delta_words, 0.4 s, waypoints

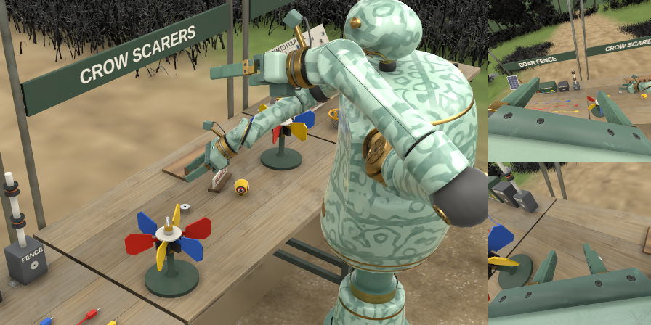R -158 1033 1697, -79 61 -1, -2 0 100, 50. L -13 485 1130, -82 32 47, 57 42 71, 110. Base. Camera 1221, 0 51 86, 100 0 0

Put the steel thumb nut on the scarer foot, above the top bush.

R left 14 down 137 away 69 cw 23 tipleft 1 L right 0 B500500500
